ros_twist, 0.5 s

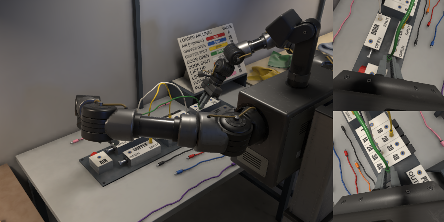R 586 -126 129, 18 47 -86, 95 -31 3, 12. L 589 357 131, 11 -56 -82, -99 -14 -3, 12. Base. Camera -458 921 1002, 66 -53 -53, -62 -78 0

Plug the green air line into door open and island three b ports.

right_twist: {linear: {x: 0.081, y: 0.065, z: -0.016}, angular: {x: 0.42, y: -0.10, z: -0.04}}
right_gripper: {position: 0.000}
left_twist: {linear: {x: 0.111, y: -0.013, z: -0.019}, angular: {x: -0.44, y: -0.01, z: 0.06}}
left_gripper: {position: 0.000}
cmd_vel: {linear: {x: 0.000, y: 0.000}, angular: {z: 0.000}}
